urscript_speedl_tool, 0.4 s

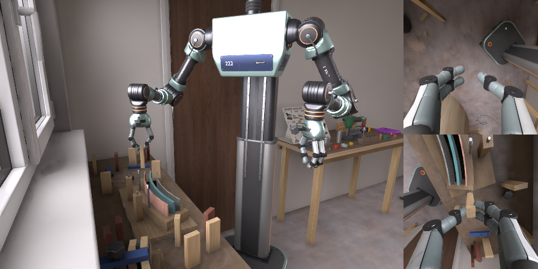R -265 319 1051, -2 100 0, -99 -2 -17, 11, tips 0 -15 145, 12 14 147, -12 14 147. L 364 303 805, 0 100 1, -23 -1 97, 23, tips 0 21 145, 12 -19 146, -12 -19 146. Base. Camera 1320, 0 25 97, 100 1 0

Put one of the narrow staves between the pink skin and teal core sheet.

speedl(in_tool([0.127, -0.043, -0.036, -0.02, 0.00, 0.00]), a=5) # right
rq_move(255) # right
set_thumb([0.000, 0.000, 0.000]) # right
set_index([0.000, 0.000, 0.000]) # right
set_middle([0.000, 0.000, 0.000]) # right
speedl(in_tool([-0.001, -0.002, 0.001, 0.00, 0.00, 0.00]), a=5) # left
rq_move(206) # left
set_thumb([0.000, 0.000, 0.000]) # left
set_index([0.000, 0.000, 0.000]) # left
set_middle([0.000, 0.000, 0.000]) # left
set_base([0.000, 0.000, 0.000])
